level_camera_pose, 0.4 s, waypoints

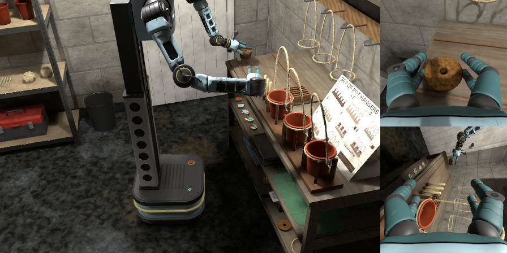R 223 919 1607, 0 38 92, 19 -91 37, 100, tips 19 -58 131, 19 58 131, -19 58 131, -19 -58 131. L 280 1072 2274, 84 44 31, 34 0 -94, 62, tips 19 39 131, 19 -39 131, -19 -43 131, -19 44 131. Base. Camera 1931, -4 59 81, 100 7 0
R556730652500538592519409537100t500500500i500500500m500500500r500500500 L570768818584544531534500406062t500500500i500500500m500500500r500500500 B500500500

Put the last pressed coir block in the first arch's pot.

Rm500499500r500501500 L564745809585544530533500406062m500514499r500487500
